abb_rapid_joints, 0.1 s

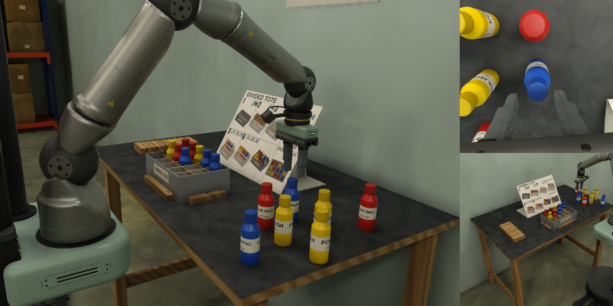R joints 31 30 27 96 -16 57 1, 562 -100 146, 0 0 -100, -1 100 0, 42. Torso joints 522. Base. Camera -97 -867 482, 50 82 -28, 86 -52 1
MoveAbsJ [30.6,30.4,26.7,96.0,-15.6,57.4,1.1], vmax, fine, tool0;
g_MoveTo 41.7;
Set_torso [522.0];
Set_base [0.0,0.0,0.0];

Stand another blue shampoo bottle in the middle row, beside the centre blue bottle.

MoveAbsJ [30.3,30.8,26.5,96.5,-15.9,56.5,1.5], vmax, fine, tool0;
Set_base [0.0,0.1,0.0];
